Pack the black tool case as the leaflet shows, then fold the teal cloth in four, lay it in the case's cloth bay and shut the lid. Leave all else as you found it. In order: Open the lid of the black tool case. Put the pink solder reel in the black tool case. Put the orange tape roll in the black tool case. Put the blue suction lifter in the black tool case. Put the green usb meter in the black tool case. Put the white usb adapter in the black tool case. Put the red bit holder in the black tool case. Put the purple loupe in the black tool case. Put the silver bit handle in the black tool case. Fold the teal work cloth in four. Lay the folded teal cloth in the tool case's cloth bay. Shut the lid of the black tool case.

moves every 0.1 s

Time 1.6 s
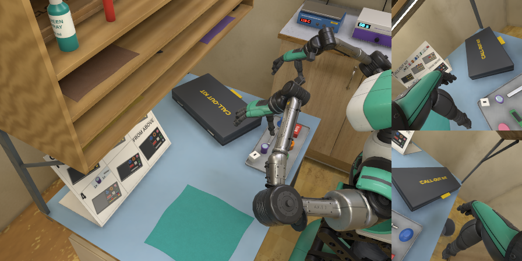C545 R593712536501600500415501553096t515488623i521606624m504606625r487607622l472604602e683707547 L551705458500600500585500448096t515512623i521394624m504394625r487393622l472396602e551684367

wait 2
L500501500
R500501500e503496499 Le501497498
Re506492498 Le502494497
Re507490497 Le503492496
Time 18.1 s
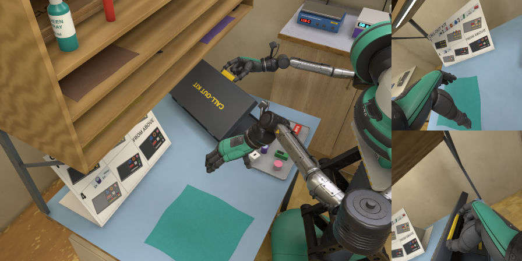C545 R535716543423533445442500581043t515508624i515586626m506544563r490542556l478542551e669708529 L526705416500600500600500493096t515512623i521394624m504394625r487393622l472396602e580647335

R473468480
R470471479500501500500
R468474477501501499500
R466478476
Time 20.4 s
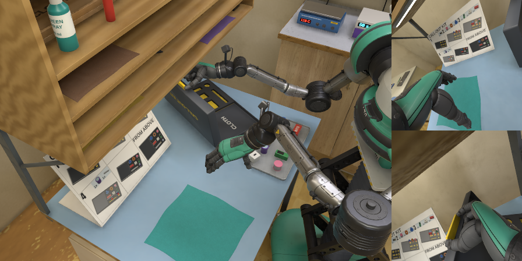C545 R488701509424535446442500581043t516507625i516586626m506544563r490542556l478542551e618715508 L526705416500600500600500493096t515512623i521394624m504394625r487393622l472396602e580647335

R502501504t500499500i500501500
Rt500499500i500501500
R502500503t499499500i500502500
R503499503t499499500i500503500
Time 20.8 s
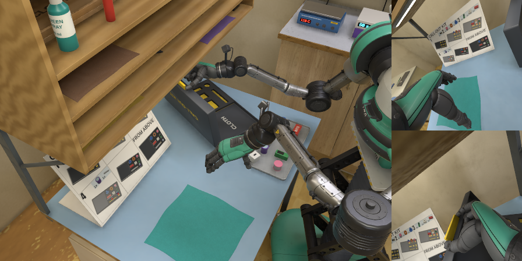C545 R488701510424535446442500582048t517503624i516587626m506544563r490542556l478542551e618715508 L526705416500600500600500493096t515512623i521394624m504394625r487393622l472396602e580647335

R510496507t499494500i500508500m500499503r500499502l500499502
R516492510t499492500i500509500m500499507r500499504l501498503
R519491512t499495500i499506500m500499508l501498505
R517492511m500500506r500499506l500500504
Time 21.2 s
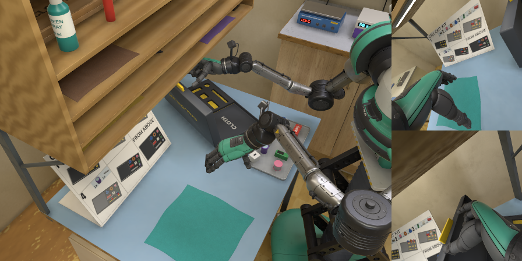C545 R494698514423535446442500582059t515496624i515597626m506543569r490541560l479540554e623716511 L526705416500600500600500493096t515512623i521394624m504394625r487393622l472396602e580647335

R510496506m500500504l500500502
R503498502m500500503r500499505l500500502e504498506
Rr500500502
Rr500500501l500500502
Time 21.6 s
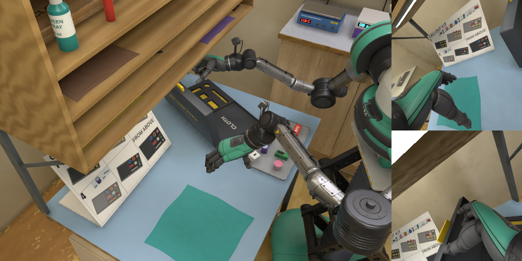C545 R496697516424535446442500582059t515496624i515597626m506543574r490540565l478540558e625715513 L526705416500600500600500493096t515512623i521394624m504394625r487393622l472396602e580647335

hold
hold
Ri501501500m500500501
Rt500498500i503503500m499501512
Rt500495499i505506499m498514534
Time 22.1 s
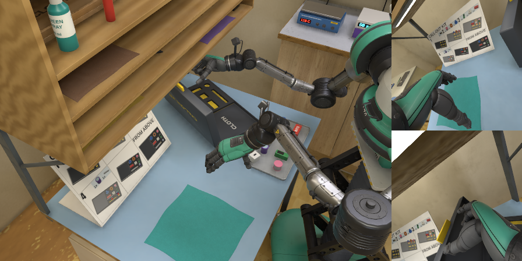C545 R496697516424535446442500582062t515495624i517600626m506543583r490540565l478540559e625716513 L526705416500600500600500493096t515512623i521394624m504394625r487393622l472396602e580647335

Rt500493499i507507499m499537546l501499501
Rt500494499i506505499m501557535r500500501
Rm502546515
Rm501527502
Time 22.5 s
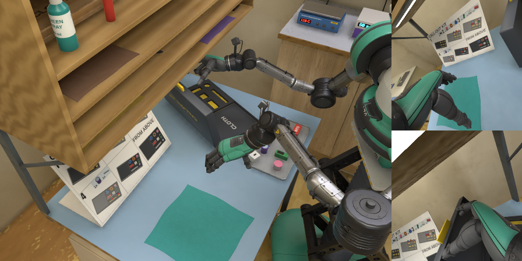C545 R496697516424535446442500582096t515488623i524605624m506600626r490540566l479539560e625716513 L526705416500600500600500493096t515512623i521394624m504394625r487393622l472396602e580647335

hold
hold
R510504492503495502500t500505501i500494501m500494499
R521509484507489503500t500510501i500489501m500488499
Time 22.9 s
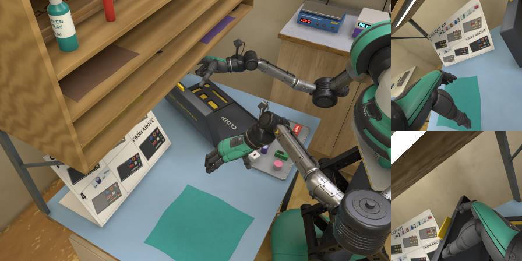C545 R499699513426535443438496578095t515491624i524601626m506602625r490540566l479539560e627716515 L526705416500600500600500493096t515512623i521394624m504394625r487393622l472396602e580647335

R529517479510485503500t500515501i500488500m500489500
R533523476511481502500t500513500i500489500m500488500
R533524474512476498500t500512500i500489500m500488500
R532521473514473494500t500512500i500488500m500488500
